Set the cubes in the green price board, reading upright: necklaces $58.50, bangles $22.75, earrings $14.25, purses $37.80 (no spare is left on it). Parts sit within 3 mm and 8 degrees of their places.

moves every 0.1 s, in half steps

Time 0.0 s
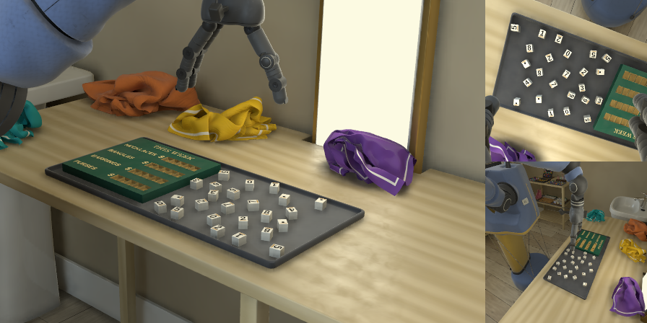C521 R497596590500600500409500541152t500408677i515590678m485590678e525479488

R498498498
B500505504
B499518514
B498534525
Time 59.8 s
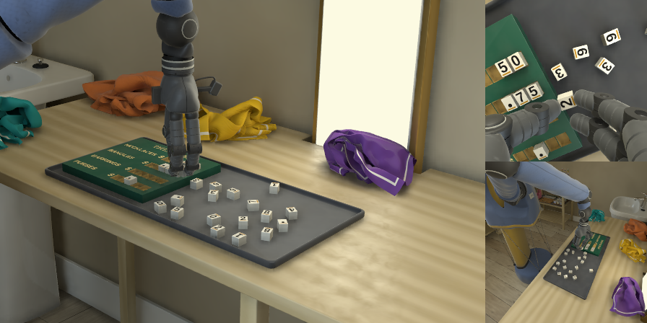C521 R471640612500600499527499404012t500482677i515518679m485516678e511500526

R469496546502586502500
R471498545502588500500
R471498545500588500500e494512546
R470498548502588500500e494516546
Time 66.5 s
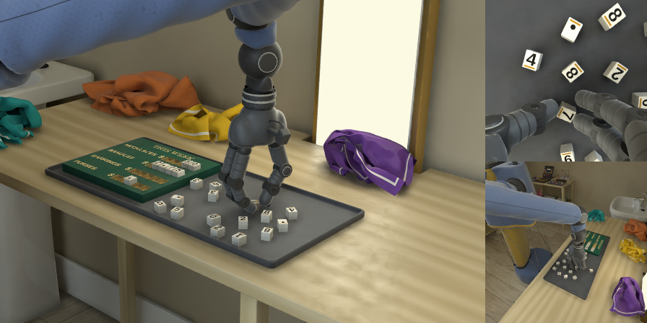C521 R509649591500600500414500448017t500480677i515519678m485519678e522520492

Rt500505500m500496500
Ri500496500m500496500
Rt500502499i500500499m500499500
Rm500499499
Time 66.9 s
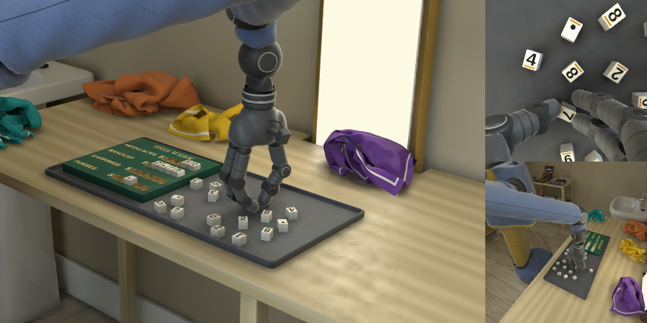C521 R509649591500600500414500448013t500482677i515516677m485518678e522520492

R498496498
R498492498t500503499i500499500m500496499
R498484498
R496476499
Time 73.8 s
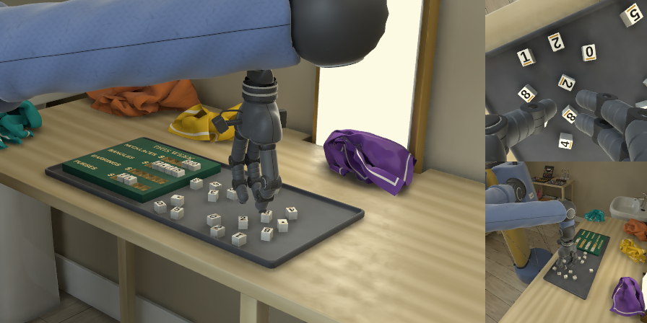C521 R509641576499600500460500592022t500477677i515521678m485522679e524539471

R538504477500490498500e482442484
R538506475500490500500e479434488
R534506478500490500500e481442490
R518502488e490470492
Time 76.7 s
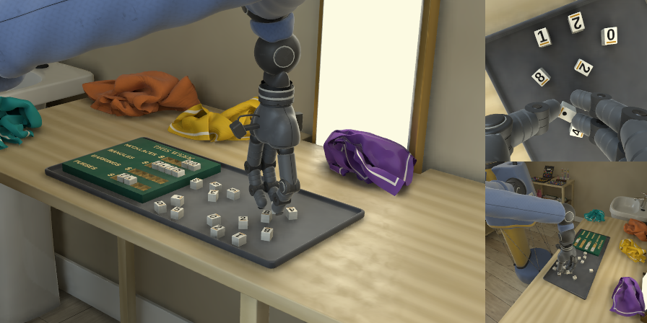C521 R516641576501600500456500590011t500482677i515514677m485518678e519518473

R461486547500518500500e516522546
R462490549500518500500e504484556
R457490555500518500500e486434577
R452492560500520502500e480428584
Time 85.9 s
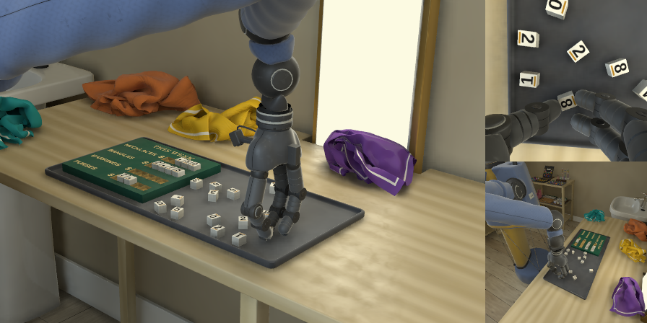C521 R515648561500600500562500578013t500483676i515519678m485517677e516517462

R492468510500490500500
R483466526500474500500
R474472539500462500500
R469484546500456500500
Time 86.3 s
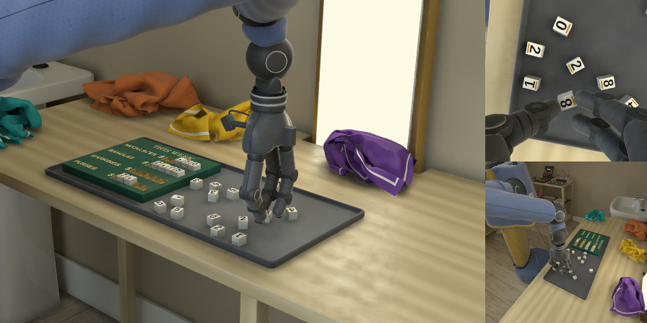C521 R513642565500600500552500585014t500482677i515519678m485518678e516517465

R468490548500452500500e524534542
R468492548500454500500
R469494546500454500500
R469494546500454500500
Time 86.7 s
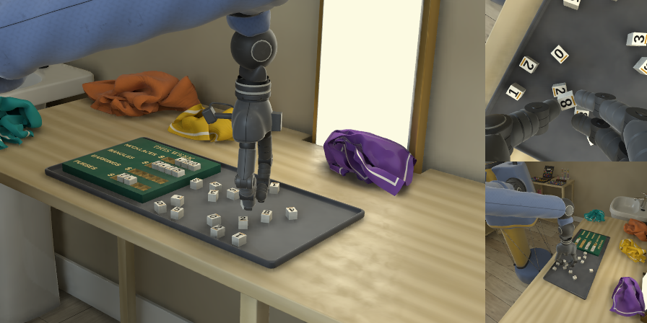C521 R506640577501600500515500599014t500482677i515519678m485518678e520520476

R470494548500456500500
R469494546500456500500
R467496552502450502500
R462496560502442502500
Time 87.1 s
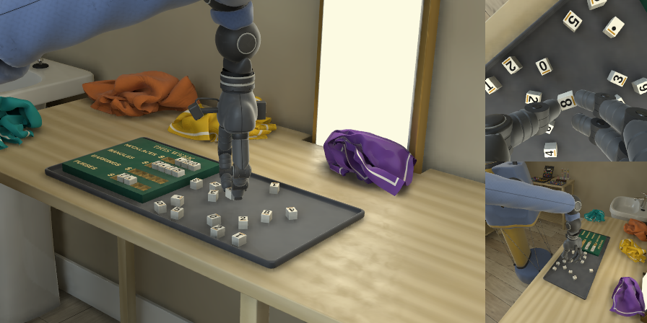C521 R499640588501600499480501598014t500482677i515519678m485518678e519512490

R459496564502436502500
R451496576502424500500
R444494588502414500500
R441494595500410502500
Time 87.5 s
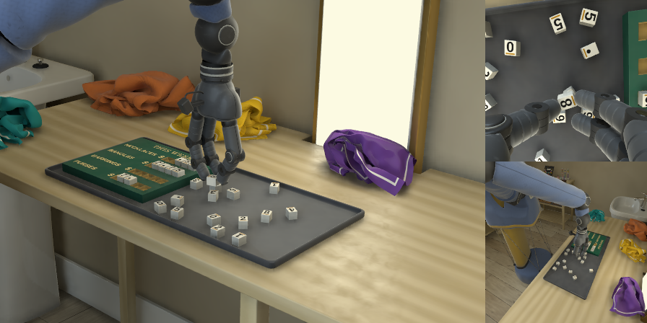C521 R489640605501600500430501572014t500482677i515519678m485518678e513500513

R442496591500412502500
R444496590502412502500e468484597
R443496595502408502500e465488600
R444498590502410502500e468498595
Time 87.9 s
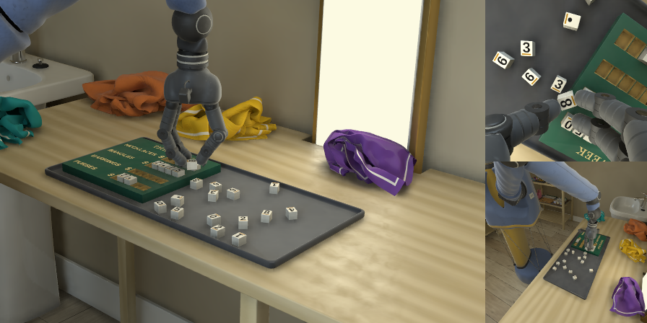C521 R477641625500600499401500511014t500482677i515519678m485518678e504494538

R447498583502418502500e479514580
R457500567502434500500e489522562
R470500550502450500500e498526546
R480500529502470502500e506526525
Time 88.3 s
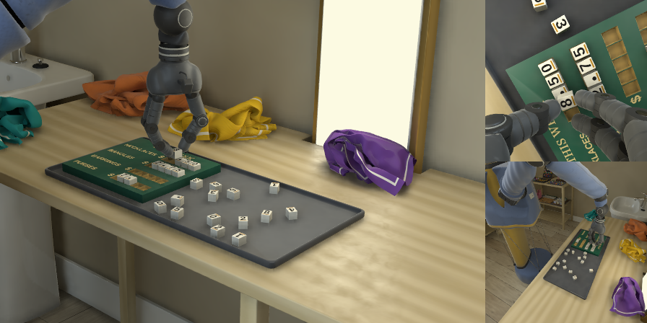C521 R467641641500600499408500461014t500482677i515519678m485518678e500496553

R490498512502486502500e506518509
R496498501e504510501
Re504508499
hold
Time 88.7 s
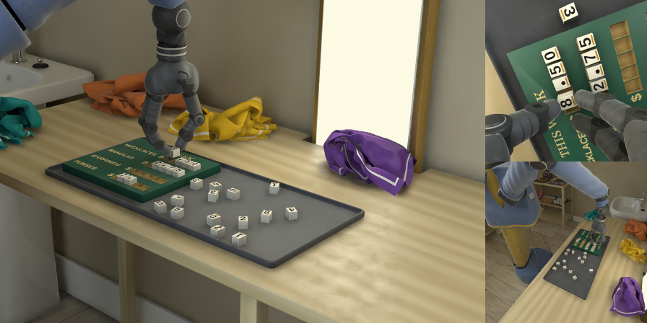C521 R466642642499600500411500455014t500482677i515519678m485518678e500498554

R498498498
R498504498
R498508498
R500510498
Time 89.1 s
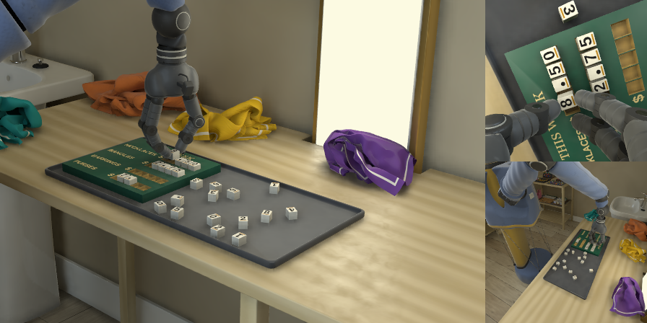C521 R466643642499600500411500455014t500482677i515519678m485518678e500498555

R498510498
R498508498
R498504498
hold
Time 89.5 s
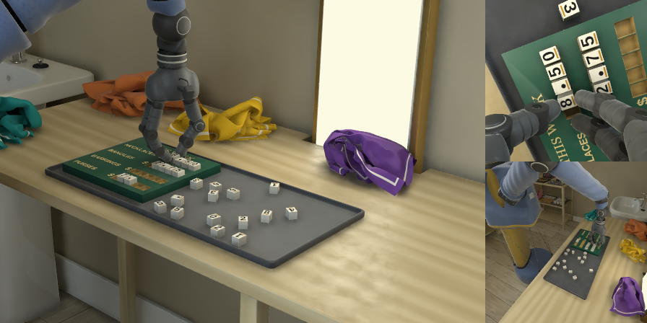C521 R466645642499600500411500455014t500482677i515519678m485518678e501500556

R498498498
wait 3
Rt500501500i500499500
Rt500498500i500501500m500502500
Rt500497500i500503500m500503500
Rt500496500i500504500
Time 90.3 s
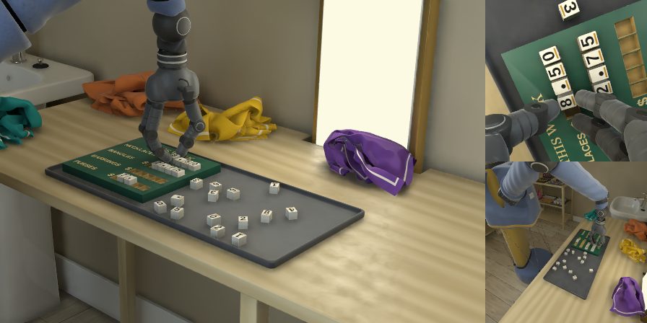C521 R466645642499600500411500455016t500480677i515520678m485519678e501500556

Rt500496500i500503500
Ri500501500m500501500
Ri500499500m500501500
R498494498
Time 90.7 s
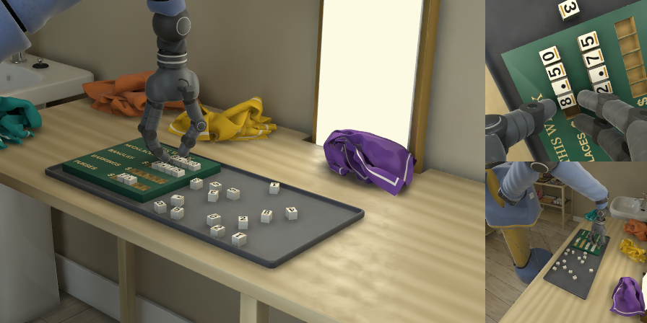C521 R466645642499600500411500455022t500477677i515522678m485521678e501500556

R498490498
R498484498
R498476498
R503474493500496498500
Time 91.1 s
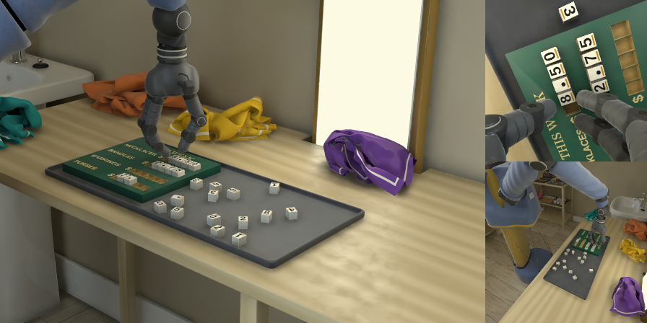C521 R466642642500600500411500455022t500477677i515522678m485521678e500498554

R514480479500488498500
R530488459500478500500
R548494438500468500500
R559496423500458500500e539510418
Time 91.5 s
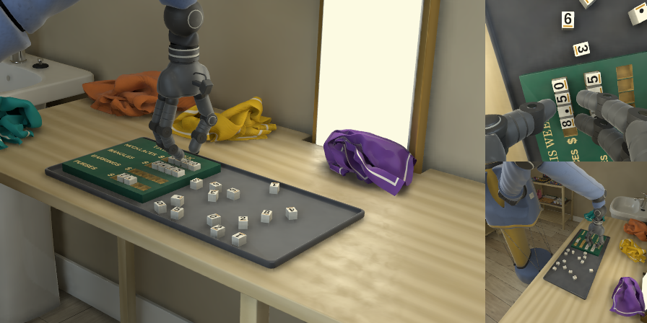C521 R474640632500600500421500439022t500477677i515522678m485521678e504496545

R565496416500452500500
R568496411500450498500
R568496411500450498500
R566496412498450498500
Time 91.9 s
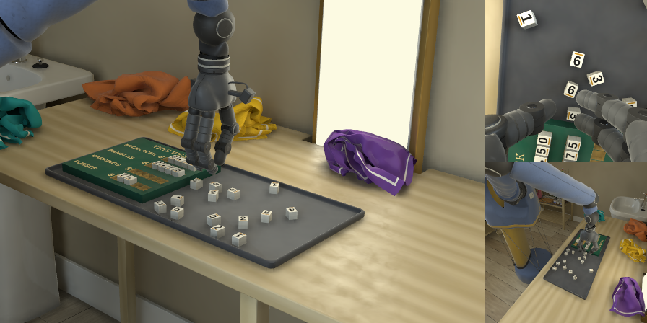C521 R490640613499600501449501414022t500477677i515521678m485521678e511499522

R568498409498448498500
R568498411498450498500
R567500413498452498500e518530404
R564504418500452498500
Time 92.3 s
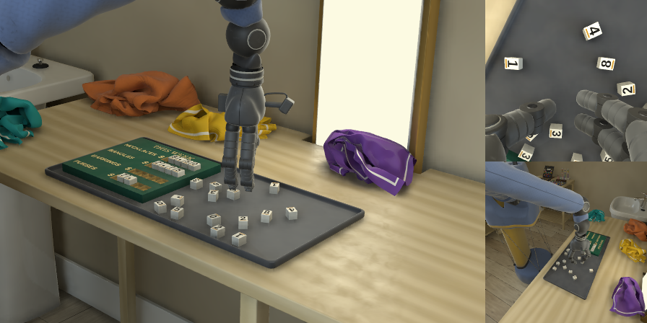C521 R505641595499600501485501401022t500477677i515521678m485521678e516504499

R557508426500458498500
R549510436497466497500
R537510453497474497500
R524506468498482498500
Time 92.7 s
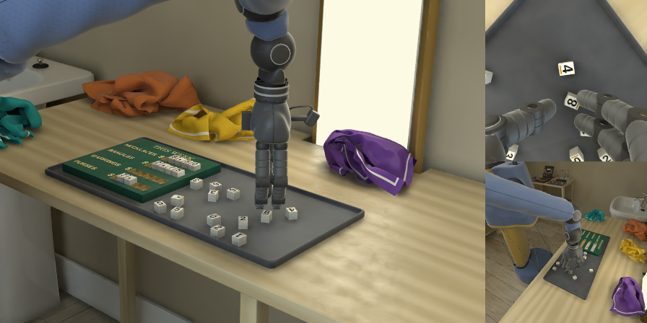C521 R515643583499600501509501400022t500477677i515521678m485521678e517508485

R511502483
R501498496500498498500
hold
hold
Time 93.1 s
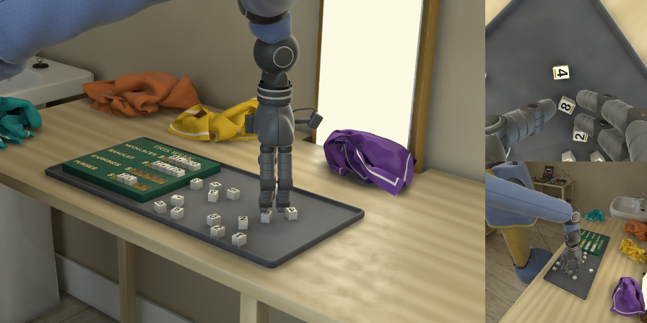C521 R516644581500600500511500401022t500477677i515521678m485521678e517508483

R500502498t500498500i500502500m500502500
R500510498
R498516498498502500500
R498516498
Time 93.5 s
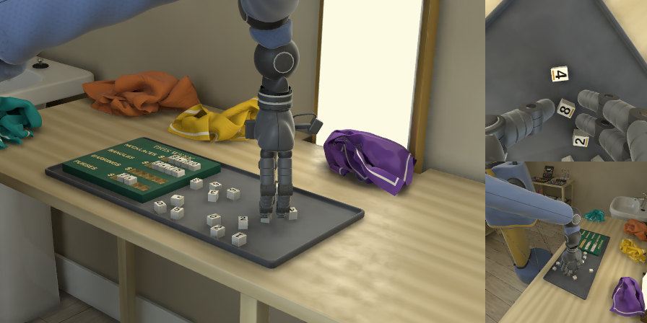C521 R516647581500600499510499401026t500475677i515523678m485523678e517510485

R498512498
R498508498
hold
hold
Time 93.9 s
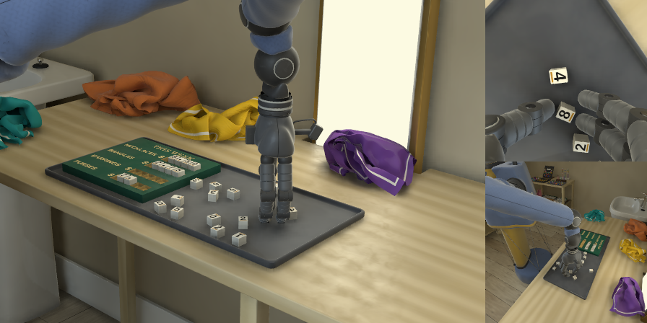C521 R516649581500600499510499401026t500475677i515523678m485523678e518511485

hold
Rt500506500i500495500m500496500
hold
Rt500506500i500495500m500496500
Rt500505500i500494500m500495500
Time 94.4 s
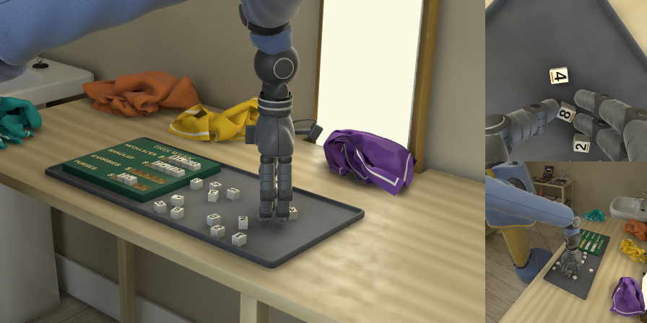C521 R516649581500600499510499401016t500481677i515519678m485519678e518511485

hold
Rt500502499i500499500m500499500
Rt500503498i500500499m500499499
hold
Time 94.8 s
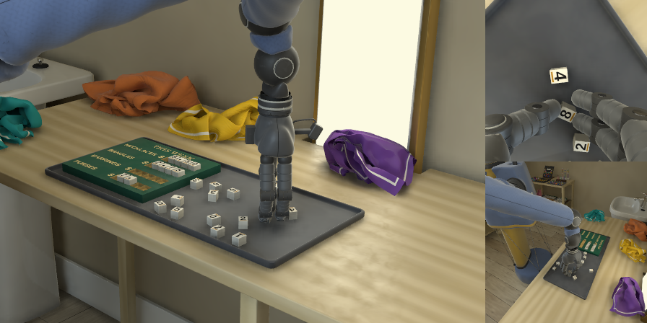C521 R516649581500600499510499401012t500482677i515516678m485519678e518511485

R498496498t500504499i500498499m500496499
R498492498t500503500
R498484500
R496474501
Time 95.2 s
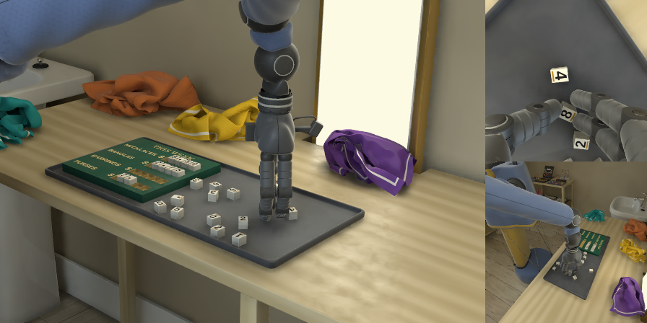C521 R516647581500600499510499401011t500483677i515514677m485519678e518510485

R486470503
R469468509500504498500
R447470520500510500500
R425478531500514500500
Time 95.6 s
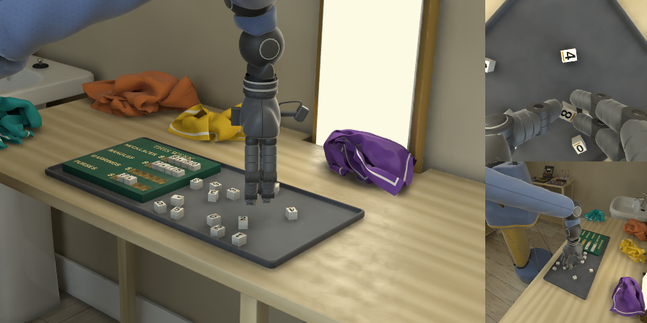C521 R510642584500600499507499400010t500483677i515514677m485519679e516506487

R410488538500516500500
R398492541500518500500
R393494542502520502500
R391496545502520502500
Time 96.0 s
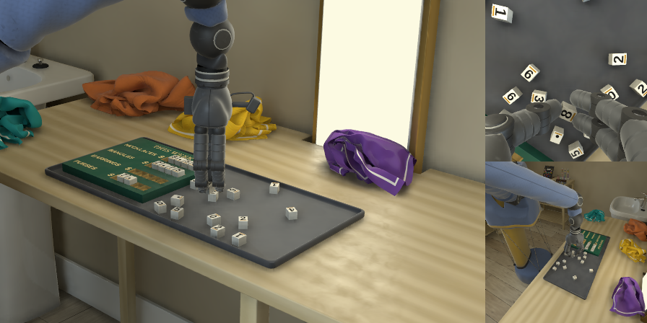C521 R486640594501600500492500400010t500483677i515514677m485519679e514501501

R393496544502520502500
R393498544502520502500
R398500541500518502500
R410500538501516504500
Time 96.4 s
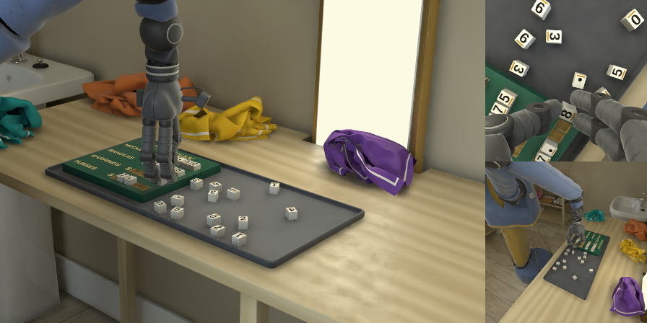C521 R466641602501600499479500402010t500483677i515514677m485519679e508494522

R429500530503514503500
R447500520502510502500
R466500512502506502500
R483500506
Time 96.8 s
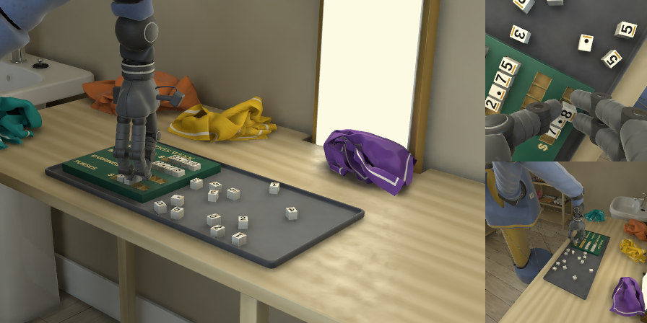C521 R455641607501600500472500404010t500483677i515514677m485519679e504491534

hold
hold
hold
R498500500498498500500
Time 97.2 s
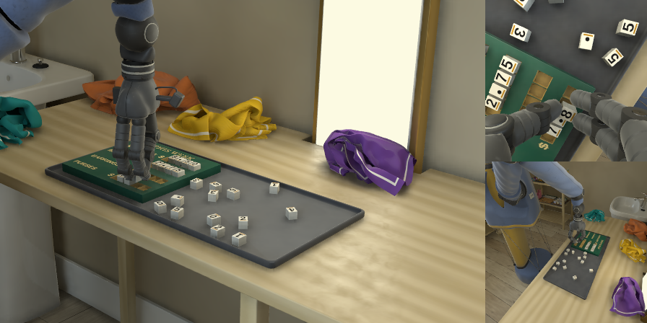C521 R454642607500600500472500404010t500483677i515514677m485519679e504492533

R498506502498496500500
R498510500
R498512498
R498510498
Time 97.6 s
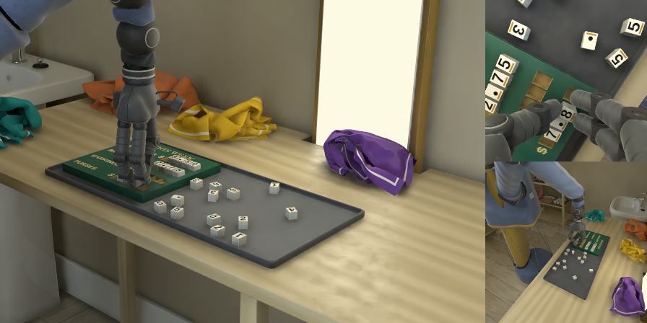C521 R454644607500600499473499404010t500483677i515514677m485519679e504493536

R498506498
R498502498
hold
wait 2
Rt500501499m500498499
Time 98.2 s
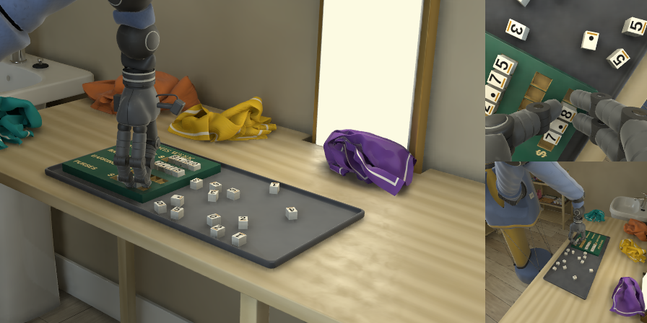C521 R454645607500600499473499404010t500483677i515514677m485519679e505493536

Rt500501500m500499500
Rt500498500i500502500m500502500
Rt500497500i500503500m500503500
Rt500496500i500505500m500504500
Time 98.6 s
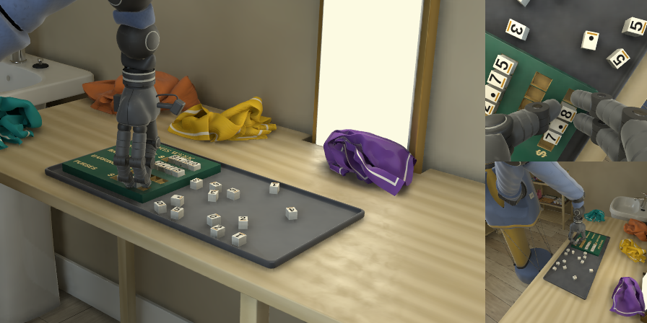C521 R454645607500600499473499404014t500482677i515515677m485521679e505493536

Rt500495500m500504500
Ri500504501m500500499
Ri500503501
R498494498m500498500
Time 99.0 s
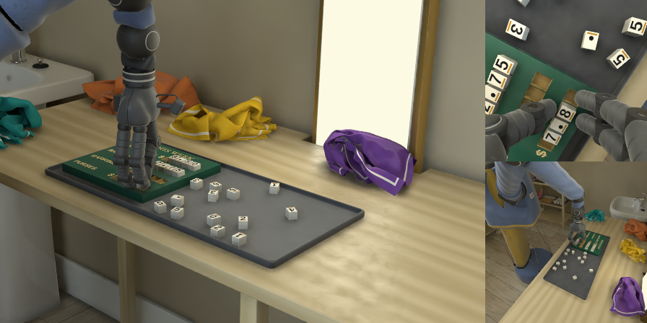C521 R454645607500600499473499404021t500477677i515519678m485523678e505493536

R498490498m500499500
R498484498i500501500
R496476501
R513474505500500498500
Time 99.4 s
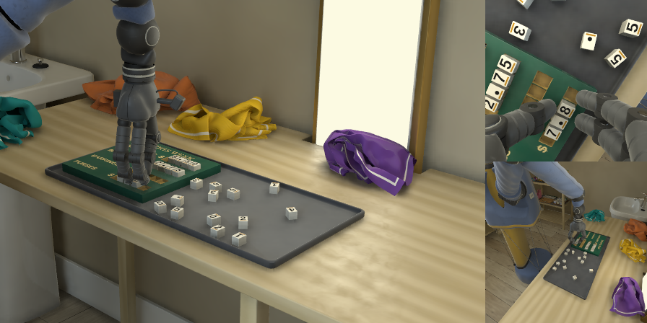C521 R454642608500600500473500404022t500477677i515521678m485522678e504492535

R542482513494500493500
R573494525491500488500
R598506538488500484500e498514537
R600512535490500484500e512536536
